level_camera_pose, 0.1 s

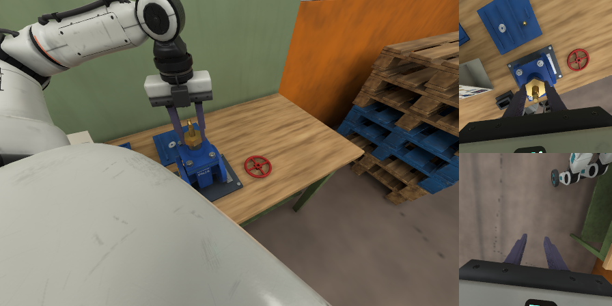R 650 199 -219, 0 100 0, -44 0 90, 45. L -104 297 321, 0 100 0, 98 0 22, 45. Base. Head 40 49. Camera 1326, 0 75 66, 100 0 0
R663550195500600500456500590045 L474574330500600500598500522045 B500500500 E500500

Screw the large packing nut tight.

L474574331500600500597500475036
